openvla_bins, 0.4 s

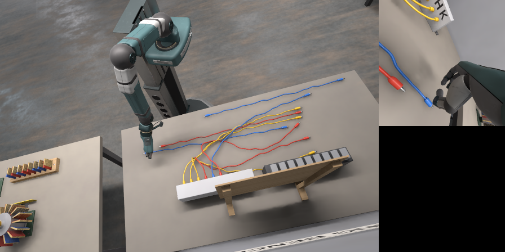R -235 152 1245, -18 46 87, 13 89 -45, 6, tips 18 32 107, 18 63 108, 6 43 74. Base. Camera 2004, -18 -42 -89

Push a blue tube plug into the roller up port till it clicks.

128 128 128 128 128 128 15 128 128 128 128 128 128 128 128 128 93 128 129
